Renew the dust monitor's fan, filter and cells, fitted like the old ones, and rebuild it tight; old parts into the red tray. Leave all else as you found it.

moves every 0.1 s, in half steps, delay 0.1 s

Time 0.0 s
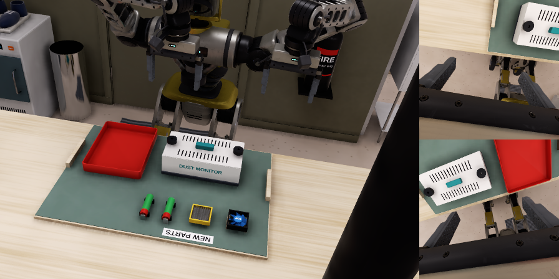C538 R489634479500600500403500524110e437592528 L562635475500600500403500524110e607597529

hold
R500496500 L500496500
R500484500e500484500 L500484500e500484500
R500470500e500468500 L500470500e500468500
R500458500e500460500 L500458500e500460500
R500450500e503458501 L500450500e498456501
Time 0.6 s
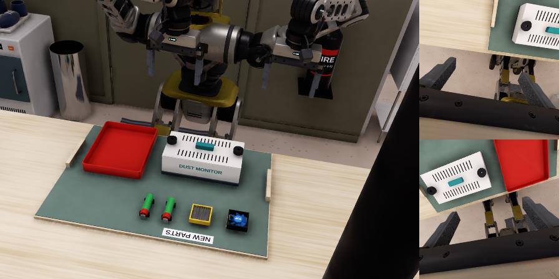C538 R489628479500600500403500524110e438586528 L562629475500600500403500524110e607591529

R500450500e503458501 L500450500e498456501
R500458500e500460500 L500458500e498458501
R500464500e500460500 L500464500e500460500
R500462500e500460500 L500462500e500460500
R500460500e500460500 L500460500e500460500
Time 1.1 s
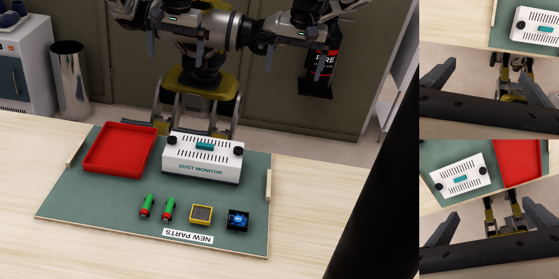C538 R489615479500600500403500524110e438574528 L562617475500600500403500524110e607579530

R500462500e500460500 L500460500e500462500
R500462500e500462500 L500462500e500462500
R500464500e497462499 L500466500e502464499
R500474500e495464498 L500474500e504466498
Re495480498
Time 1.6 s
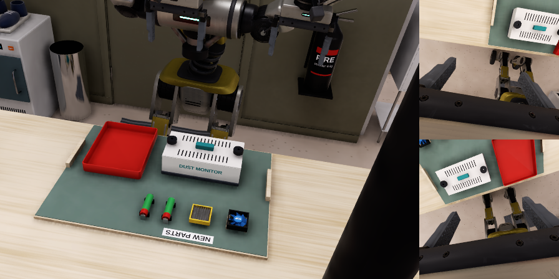C538 R489605479500600500403500524110e438564528 L562607476500600500403500524110e607568529

hold
L500500500
hold
hold
B500500499
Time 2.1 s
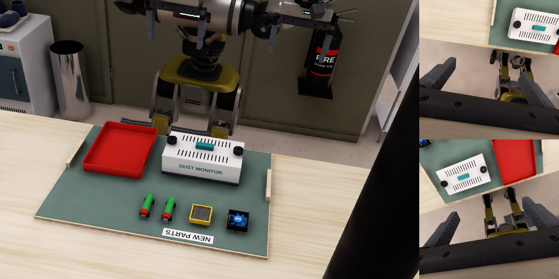C538 R489605479500600500403500524110e437563528 L562607476500600500403500524110e607568529

B502500490
B506500474
L496500497 B511500458
R496500497 B513499451
B511499454
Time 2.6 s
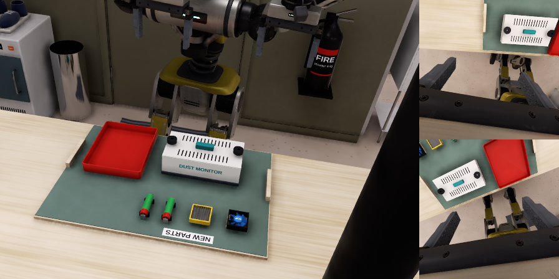C538 R477605477500600500406500535110e431563532 L549607465500600500406500535110e600568514

B508500467
B503500486
L505500502
hold
hold
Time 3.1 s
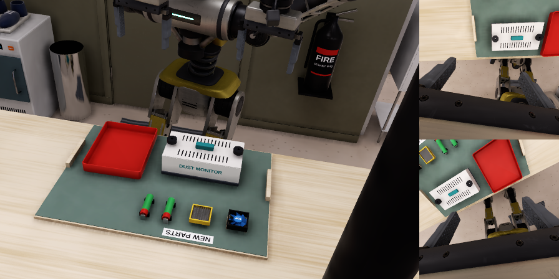C538 R471605478500600500409500540110e428563534 L542607462500600500409500540110e595568507

hold
L499500498
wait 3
L502500499
L509500500
L517502498498502501500e511504508
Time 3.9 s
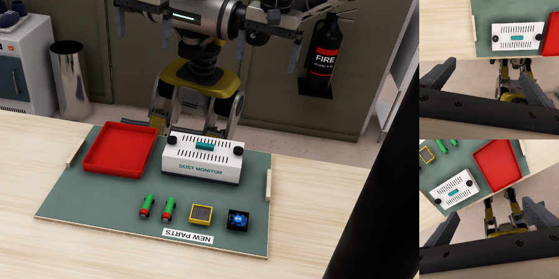C538 R470605478500600500409500540110e428563534 L542607461500600500409500540110e596568507

L523502498498504501500e513506514
L530504499498506501500e517510516
L537506498498508501500e522512518
L544508499498510501500e526516521
L549510501499512503500e529522524
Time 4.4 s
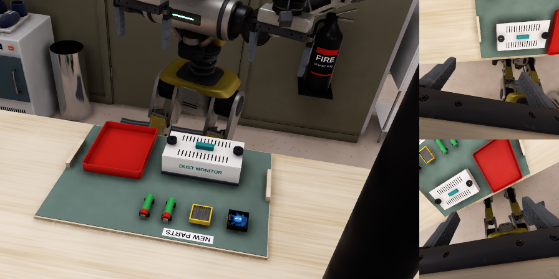C538 R470605478500600500409500540110e428563534 L550608461499600499411500545110e601571512

L549514501497514504500e532526525
L550520503497516504500e532530525
L551528504500520504500e531534523
L549532505500522504500e532540520
L543536506500526504500e530544517
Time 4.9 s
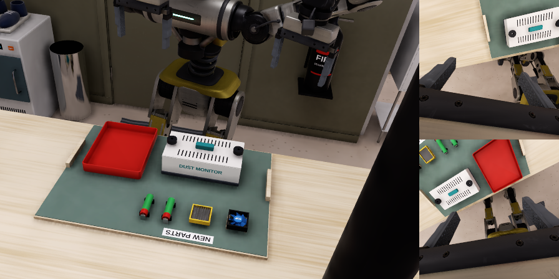C538 R470605478500600500409500540110e428563534 L564614461494600498420496559110e611581518

L536542505501530506500e527546514
L529546504501534506500e524550508
L518548505501538506500e521554503
L509550505499542507500e516554497
L501550502498546505500e514556491
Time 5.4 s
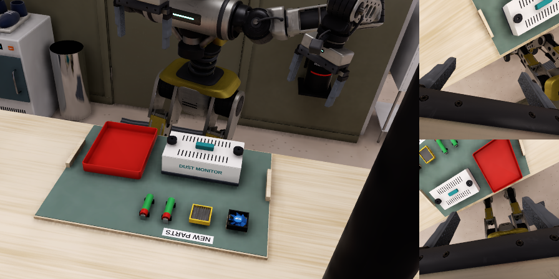C538 R470605478500600500409500540110e428563534 L572626463487599501443492582110e617596520

L491550500498548505500e507552483
L481548498498550505500e503550479
L474542497495552504500e499544474
L470538497495554503500e494538470
L467532496494554501500e492532466
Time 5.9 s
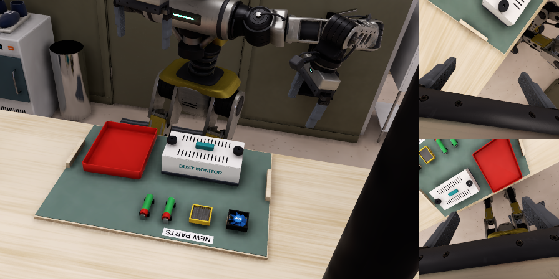C538 R470605478500600500409500540110e428563534 L568639462483598505489493599110e617609514

L466528494493554499500e490526465
L465522492492554497500e485518465
L466518494492552497500
L467514496493548495500
L471510494492544493500e482508467
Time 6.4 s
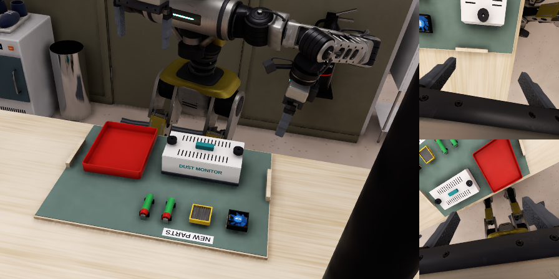C538 R470605478500600500409500540110e428563534 L558646461488599506539499592110e613614504

Re497498499 L474506492492542493500e485498474
L478504495493538495500e485494478
Re500502500 L478502495493536495500e488492479
L483502497495530494500e488494484
L488498497495524494500e489496486
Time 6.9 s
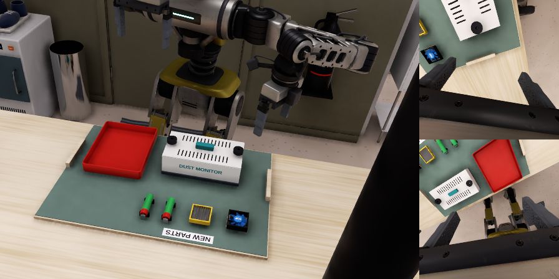C538 R470605478500600500409500540110e427563534 L551647459496600502570501571110e610613498

L492500497497518495500e491494491
L494500496498512496500
L496500497497506499500
hold
L500500500500500500500
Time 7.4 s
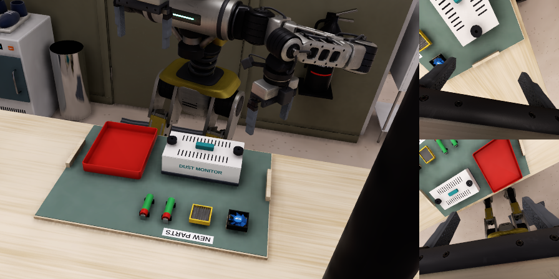C538 R470605478500600500409500540110e427563534 L550647459500600500579500561110e608612496

hold
hold
R505516497500514500500 L496504502500514500500
R511534495500530500500 L492508502500528500500
R520554490500550500500 L486514502500546500500
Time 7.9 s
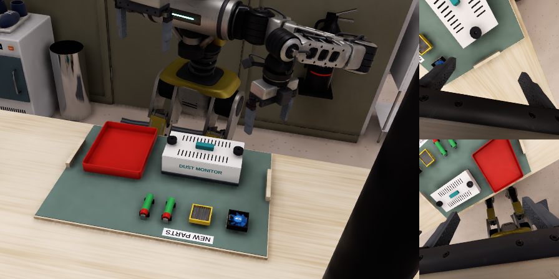C538 R472609477500600500414500550110e428564533 L549648459500600500585500553110e608612495

R525572488500568500460e519504489 L479518503500562500460
R531586485500580500460e527506487 L475520503500574500460
R532592484500586500460 L475524503499584498460
R534596483500590500468e523528469 L473526504500588500468
R533596482500590500500e518542463 L473524504500588500500
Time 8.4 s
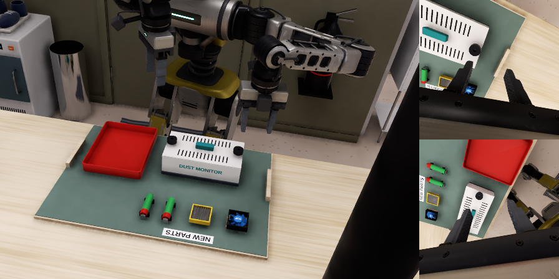C538 R480633473500600501472499596038e434568528 L542654460500600500599500483038e605613492

R534596483499590498500e526540465 L473524504500586500500
R534594483497590499500e532540469 L473522504500582500500
R531586485498582501500e530542470 L478520504500570500500
R525574488500570500500 L484516503500556500500
R518554491500546500500 L490516503500538500500
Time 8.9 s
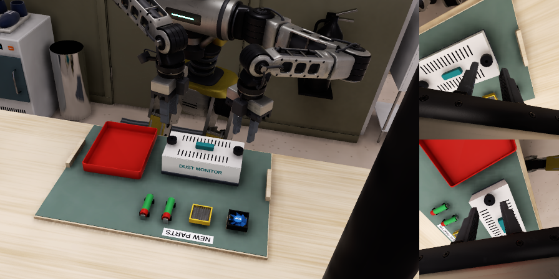C538 R488657469500600501549500587038e442580519 L536660461501600500564500423038e602614488

R509534496500524500500 L494516501500520500500
R503516496497510499500 L496510500500508500500
R500504500
R500498500500500500500
hold
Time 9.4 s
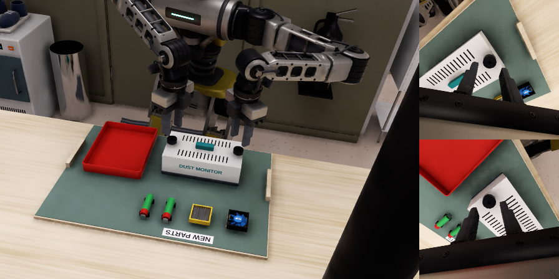C538 R490662468500600500559500581038e444582518 L535662461501600500556500417038e601615487

hold
hold
R500518500 L502516499
R500534500 L502534499499500503500
R502542499 L502542499
R502540499 L502540499e504502503
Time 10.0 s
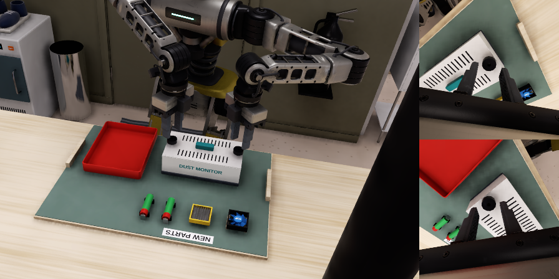C538 R490667468500600500558500581038e445585516 L535667461500600500556500417038e602617488

R500530500 L500530500
R500520500500500500476 L499520498500500500476
R500510500
hold
R500502500500500500500
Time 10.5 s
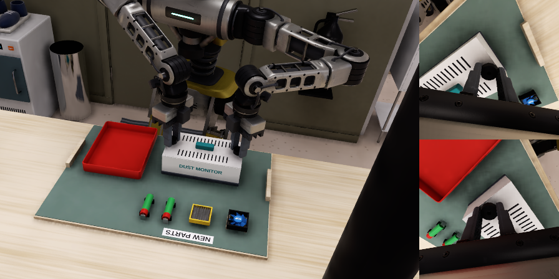C538 R490673468500600500558500581025e445587515 L535672461500600500556500417027e602617488

R501502502500492500500 L502504499500492500500
R500502500500452500500 L502504499500452500500
R502502499500408500500 L502504499500406500500
R502502499500388500500 L502504499500386500500
R502502499500384500500 L502504499501384502500
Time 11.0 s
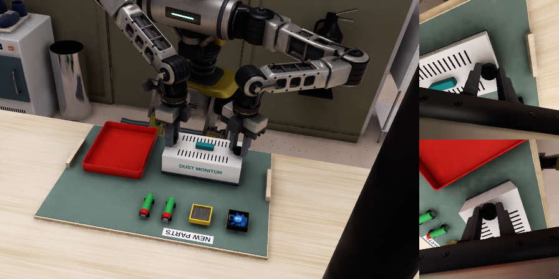C538 R490673468500600500515500599025e441591514 L535672461500600500587500451027e602617488

R502502499500382500500 L502504499501382502500
R502502499500382500500e487520495 L502504499501382502500e500496500
R502502499500384500500 L502504499501384502500
R502502499500384500500 L502504499501382502500
R502502499500384500500e492516497 L502504499501382502500
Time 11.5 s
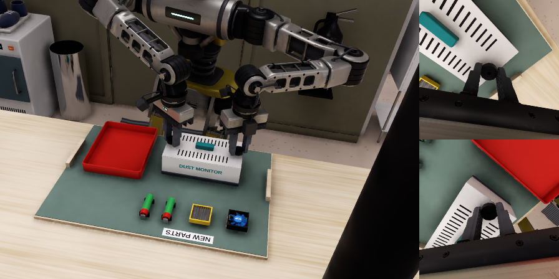C538 R490673468500600500418500558025e437597513 L535672461500600500583500556027e602617488

R502502499500382500500 L502504499501382502500
R502502499500382500500 L502504499501382502500
R502502499500384500500e495514498 L502504499501384502500e500496500
R502502499500384500500 L502504499501384502500
R502502499500384500500 L502504499501382502500
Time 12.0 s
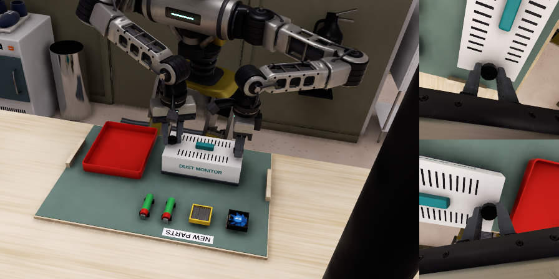C538 R490673468500600500412500453025e435601512 L535672461500600499487500599027e602617488

R502502499500384500500e498514496 L502504499503382501500
R502502499500384500500 L502504499503382501500
R502502499498384501500e497510499 L502504499503382501500
R502502499498384501500 L502504499501384502500
R502502499498384501500e499508498 L502504499501384502500
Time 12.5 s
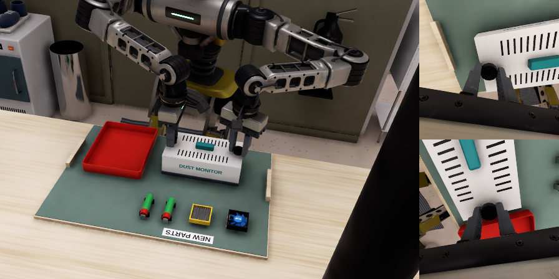C538 R490673468500600500503500400025e434605512 L535672461500600499405500532027e602618488

R502502499500384500500 L502504499501382502500
R502502499500384500500 L500504500501382502500
R502502499498384501500e497508499 L500504500501384502500e502496499
R502502499500384500500 L500504500501384502500
R502502499500384500500e498504501 L500504500501382502500
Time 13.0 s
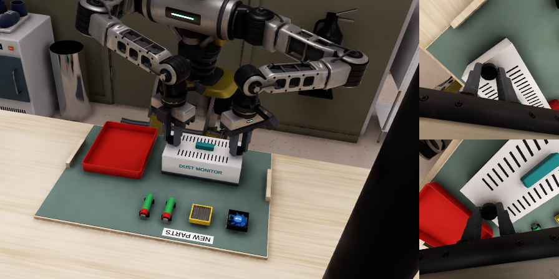C538 R490673468500600500591500458025e433608511 L535672461501600500429500430027e602617488

R502502499500384500500 L500504500501382502500
R502502499500392500500 L500504500499390503500
R502502499500434500500 L500504500499432503500
R502502499500476500500
L500504500500496500500
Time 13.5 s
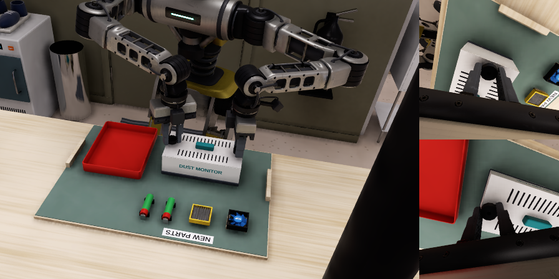C538 R490673468500600500591500541025e433609511 L535672461500600500506500400027e602618488

hold
hold
R500500500500500500500 L500500500
hold
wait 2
R500500500500500500510 L500500500500500500510
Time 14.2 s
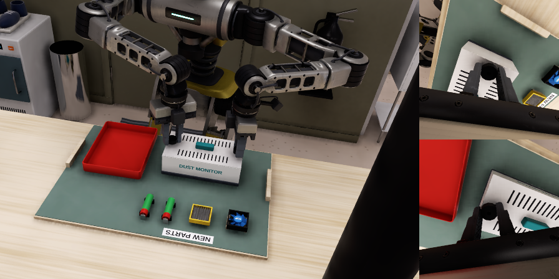C538 R490673468500600500591500542025e433609511 L535672461500600500506500400027e602618488

L500500500500500500508
hold
hold
R500500500500504500500 L500500500500504500500
R500502500500542500500 L500502500500538500500
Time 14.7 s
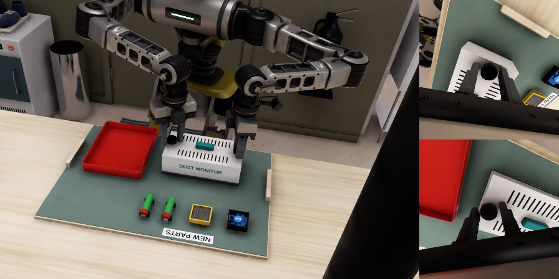C538 R490672468500600500591500541035e433609511 L535672461500600500505500400035e602618488

R502502499500586500500 L500504500500582500500
R502500499500606500500e503492501 L502502499500606500500
R500500500500610500500 L502500499500610500500
R500500500500612500500e501488502 L500500500500612500500
R500502500500612500500 L500500500500612500500
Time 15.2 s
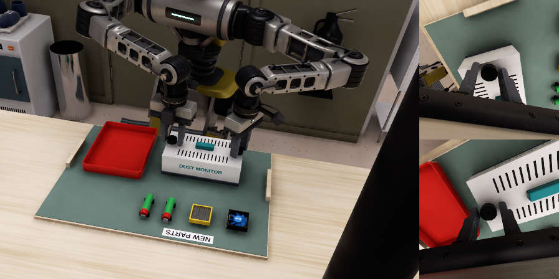C538 R490673468500600500586500449035e433608511 L535673461500600500422500437035e602618488

R500500500500612500500 L500500500498612501500
R500500500500612500500e501490502 L500500500497612499500
R500500500500612500500 L500500500499612498500
R500500500500612500500 L500500500499612498500e499494498
R500500500500612500500 L500500500500612500500
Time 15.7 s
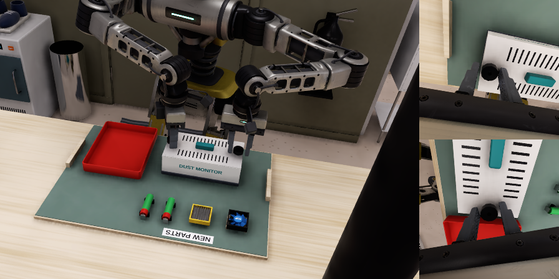C538 R490673468500600500497500400035e434606511 L535673461500600500408500538035e602618488

R500500500500612500500e504484503 L500500500500612500500
R500500500500612500500 L500502500499610498500
R500500500500612500500 L500500500499610498500
R500500500500612500500e504486503 L500500500500612500500
R500500500500610500500 L500500500500612500500
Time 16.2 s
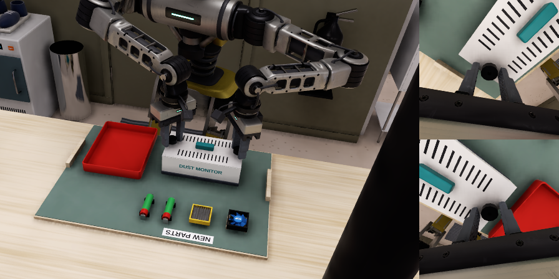C538 R490673468500600500410500455035e435602512 L535673461500600500489500599035e602618488

R500500500500610500500 L500500500499612498500
R500500500499612498500e504484503 L500500500499612498500e500494500
R500500500499612498500 L500500500500612500500
R500500500500612500500 L500500500500612500500
R500500500500612500500e510484502 L500500500500612500500
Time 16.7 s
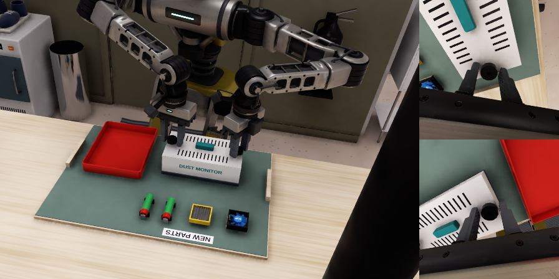C538 R490673468500600500418500557035e437599512 L535673461500600500582500557035e602618488

R500500500500608500479 L500500500498608501479
R500498500500574500500 L500500500498574501500
R500500500
hold
L501500502500498500500
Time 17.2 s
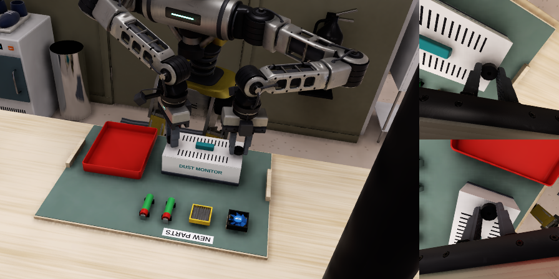C538 R490673468500600500459500591025e438596513 L535673461499600500600501507026e602618488

R500500500500462500500e498500501 L501500502500462500500
R500500500500416500500 L501500502500416500500
R500500500500392500500 L500500500502392499500
R502500499500388500500e492516497 L500500500503386501500e500494500
R502500499500388500500 L500500500501388502500
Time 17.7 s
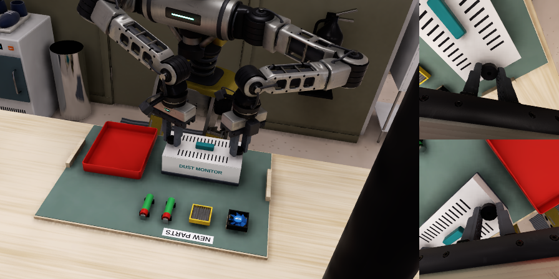C538 R490673468500600500408500540025e436599512 L535673461500600500569500572026e602618488

R502500499500388500500e495514498 L500500500500388500500
R502500499500388500500 L500500500500388500500
R502500499500388500500e497510499 L500500500501388502500
R502500499500388500500 L500500500501388502500
R502500499500388500500 L500500500501388502500
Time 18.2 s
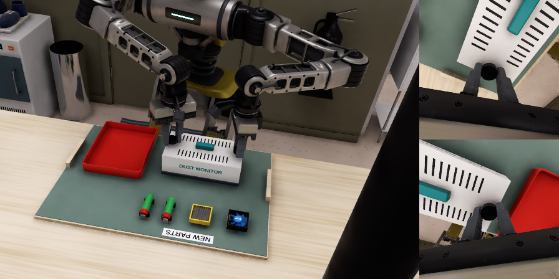C538 R490673468500600500421500439025e434603512 L535673461500600500470500595026e602618488

R502500499500388500500e497510499 L500500500501388502500e498494501
R502498499500388500500 L500500500501388502500
R502498499500388500500 L499500498501388502500
R502498499500388500500e501510497 L501500497501388502500
R502498499500388500500 L501500497501388502500
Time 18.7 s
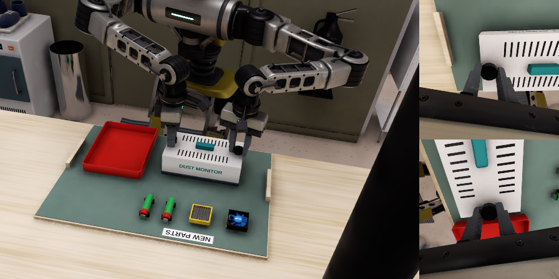C538 R490673468500600500516500401025e433606511 L535672461500600500402500519026e602618488

R503498501500388500500e498504501 L501500497501388502500
R503498501500388500500 L501500497501388502500
R503498501500388500500 L502500499501388502500
R503498501500388500500e500506500 L502500499501388502500e499494503
R501498502500388500500 L502500499499388503500
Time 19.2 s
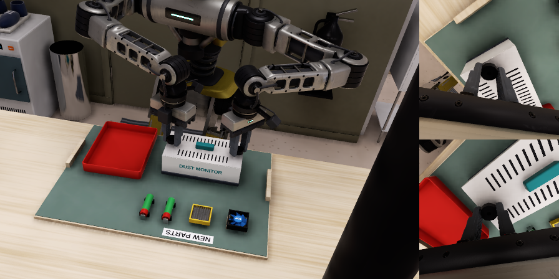C538 R490673468500600500594500467025e433609511 L535672461500600500436500423026e602618488

R501498502498388501500 L502500499498388501500
R500498500498392501500e498500501 L502500499500390500500
R500498500500426500500 L502500499500426500500
R500498500500470500500 L502500499500470500500
hold
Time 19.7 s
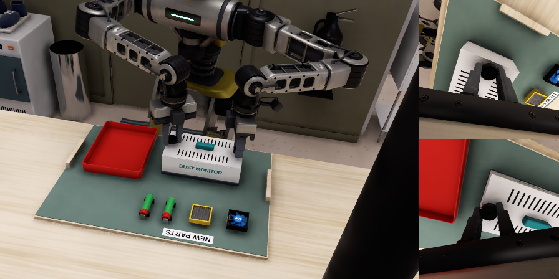C538 R490673468500600500591500541025e433610511 L535672461500600500507500400026e602619488

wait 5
R501496502
hold
hold
R501496502500500500510 L502500499500502500510
L502500499500502500509
hold
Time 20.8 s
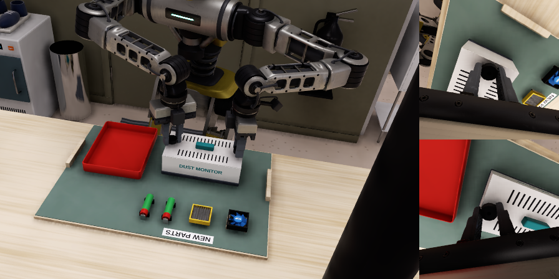C538 R490672468500600500591500541035e433609511 L535672461499600500507500400036e602618488

hold
R499502498500518500500 L500500500500518500500
R500502500500562500500 L500500500500562500500
R500502500500598500500 L500500500499598498500e499494498
R500500500500610500500 L500500500499610498500
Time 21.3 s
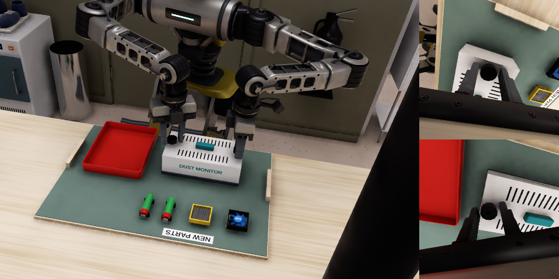C538 R490672468500600500599500511035e433609511 L535672461499600500475500403035e602618488

R500500500500612500500e503486501 L500500500500612500500
R500500500500612500500 L500500500500612500500
R500498500500612500500 L500500500500610500500
R500500500500612500500e503490501 L500500500499612498500
R500500500500610500500 L500500500499612498500
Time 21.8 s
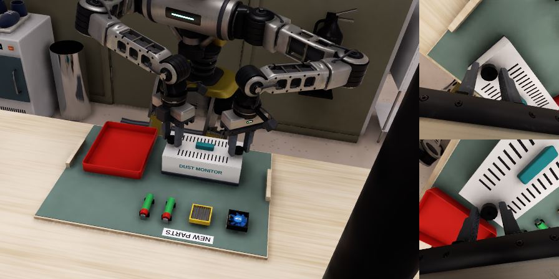C538 R490672468500600500557500418035e433606512 L535672461499600500403500475035e602618488

R500500500502610499500 L500500500500612500500
R500500500502612499500e503492501 L500500500500612500500
R500500500500612500500 L500500500500612500500
R500498500500612500500e505484502 L500500500499612498500e499494503
R500500500500612500500 L500500500499612498500
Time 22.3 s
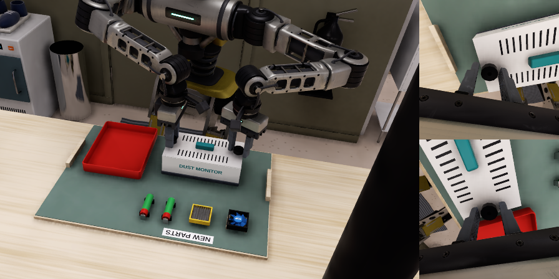C538 R490672468500600500456500410035e434604512 L535672461499600500432499573035e602618488

R500500500500612500500 L500500500500612500500
R500500500500612500500e505486502 L500500500500610500500
R500500500500612500500 L500500500498610501500
R500500500500612500500 L500500500498612501500
R500500500500612500500e505488502 L500500500499612498500
